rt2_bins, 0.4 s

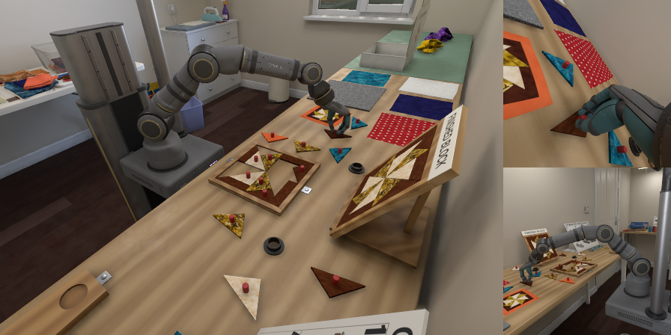R 558 345 21, 0 0 -100, 95 32 0, 5, tips 13 29 105, 18 47 105, 3 47 105. Base. Camera 782 -443 462, -48 64 -60, 82 57 -5

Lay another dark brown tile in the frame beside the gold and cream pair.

0 118 111 156 128 128 128 255 129 128 128 128 128 128 128 128 128 128 128 128
